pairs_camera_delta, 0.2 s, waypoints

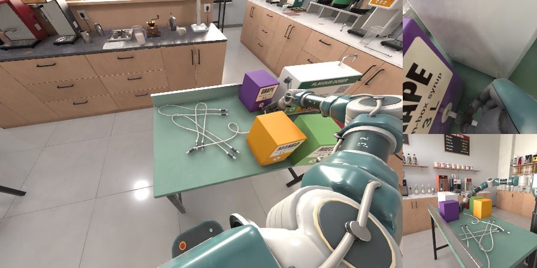R 390 -151 825, -61 13 78, 79 4 61, 1, tips 14 36 124, 16 59 125, 7 45 63, -10 43 56, -22 42 51. Base. Camera 611, 0 -61 -80

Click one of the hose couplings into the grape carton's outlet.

position x=+2 y=+5 z=-4 rotation rx=-0.3 ry=-0.1 rz=+0.1 grip=-1 thumb thumb_x=+5 thumb_y=+29 thumb_z=-13 index index_x=+5 index_y=-29 index_z=-14 middle middle_x=+0 middle_y=+0 middle_z=+0 ring ring_x=+0 ring_y=-1 ring_z=+0 little little_x=+1 little_y=+0 little_z=+0 | base forward=+0 left=+0 turn_left=+0.1
